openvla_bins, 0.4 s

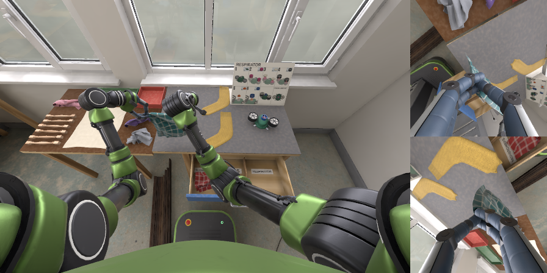R -71 -116 732, -4 24 97, -51 83 -22, 0, tips 0 -4 146, 12 2 147, -12 3 148. L -295 -110 727, 28 35 89, 51 -85 17, 0, tips 0 2 144, 12 2 146, -12 -1 147. Base. Head 0 57. Camera 1601, 0 -54 -84

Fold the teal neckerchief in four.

123 150 118 128 109 97 0 128 128 128 128 128 128 128 128 128 122 144 123 129 117 115 1 128 128 128 128 128 128 128 128 128 128 128 128 128 128
